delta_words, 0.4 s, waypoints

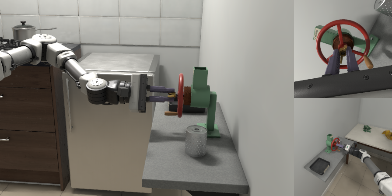R 74 305 909, 100 1 -9, -6 84 -54, 16. Base. Camera 421, 0 33 94, 100 -1 0

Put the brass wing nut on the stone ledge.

R left 8 tipnear 17 tipleft 2 close 16 B501500500
